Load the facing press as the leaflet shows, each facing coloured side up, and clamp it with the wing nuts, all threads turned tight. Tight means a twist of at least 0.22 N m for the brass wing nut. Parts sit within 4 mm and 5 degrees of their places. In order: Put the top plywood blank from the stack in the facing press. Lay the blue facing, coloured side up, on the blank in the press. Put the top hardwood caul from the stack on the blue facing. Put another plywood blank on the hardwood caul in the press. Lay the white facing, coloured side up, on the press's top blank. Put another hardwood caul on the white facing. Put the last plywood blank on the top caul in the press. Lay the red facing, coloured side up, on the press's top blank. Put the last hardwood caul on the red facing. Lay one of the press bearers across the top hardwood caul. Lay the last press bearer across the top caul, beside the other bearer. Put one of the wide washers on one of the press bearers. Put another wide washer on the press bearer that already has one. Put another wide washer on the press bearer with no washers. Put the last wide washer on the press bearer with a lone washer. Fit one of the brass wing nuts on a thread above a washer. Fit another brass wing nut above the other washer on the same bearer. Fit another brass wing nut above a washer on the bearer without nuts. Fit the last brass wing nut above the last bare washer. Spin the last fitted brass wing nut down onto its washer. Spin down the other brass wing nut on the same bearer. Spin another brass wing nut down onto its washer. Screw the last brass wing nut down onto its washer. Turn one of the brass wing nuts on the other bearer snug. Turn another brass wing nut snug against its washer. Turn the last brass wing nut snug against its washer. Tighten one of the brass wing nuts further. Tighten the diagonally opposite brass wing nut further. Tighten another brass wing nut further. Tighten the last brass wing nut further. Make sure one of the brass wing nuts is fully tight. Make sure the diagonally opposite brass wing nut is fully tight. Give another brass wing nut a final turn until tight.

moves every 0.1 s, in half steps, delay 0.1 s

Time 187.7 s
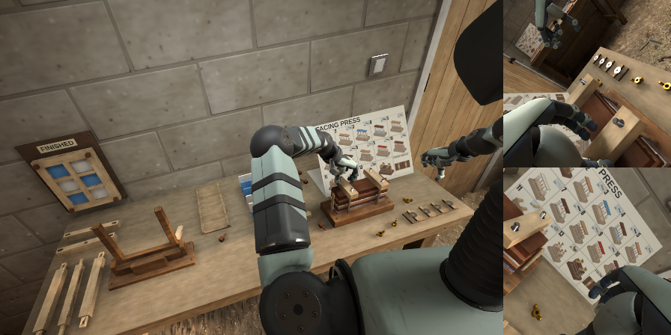C537 R628653416500600500482500598031t513506602i513564591m505536562r491533556e661567337 L558654421499600500404499471037t512486605i520436605m505436605r492464548e498575363

R473620474500486500500t500505491i501496500 L410460493500494498500t501501500i500499500m500499500r500502505
R476610477500488500500t500509494i500498500 L397466490500492500500r500501504
R481598482502492500500t501510497 L397470490500492500500
R489572488t501510499 L416478492
R497546495t501504499 L441484494500498498500r500500501
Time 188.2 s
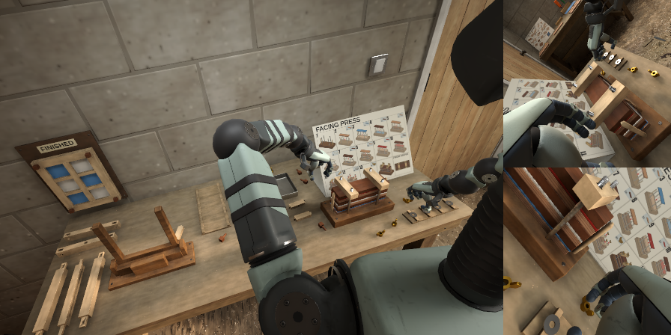C537 R622682410501600500472500596020t513515591i514559592m505536562r491533556e661582346 L534645419500600500406500465041t513488605i520434605m505434605r492466555e481566356

R500522498500500502500 L468490495
Rt500501500
Rt499500500i501498500r500500499
Rt500504499i501494498m500500498r500500498
Rt500502500i500499500m501500500r500501500
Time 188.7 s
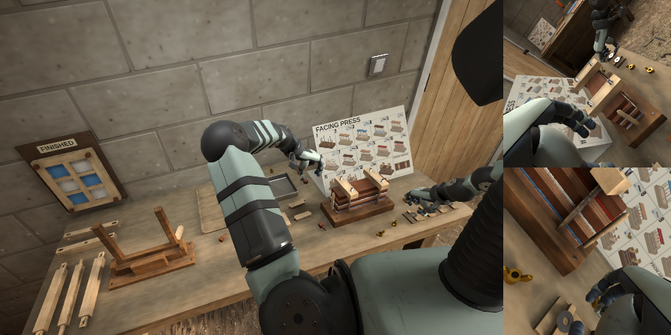C537 R622687410500600500472500596016t514519591i514558592m505536562r491533556e660586349 L529644419500600500406500465041t513488605i520434605m505434605r492467555e476564353

Ri499502500m500500501
Rr500500501
R498498499
hold
hold
hold
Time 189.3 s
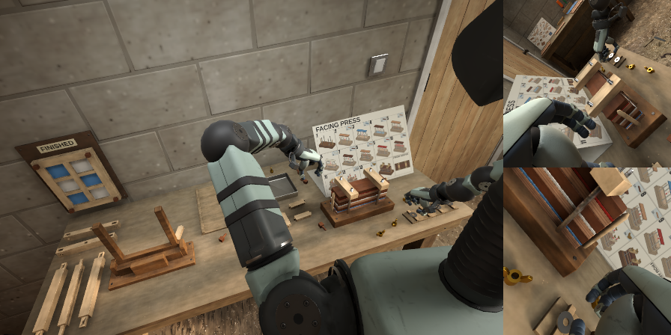C537 R622687410500600500472500596014t514521591i514559591m505536563r491534556e660585349 L529644419500600500406500465041t513488605i520434605m505434605r492466555e476564353

R503508495
R507520494
R507530494
R503534497e497528511
R500528498
R500518498
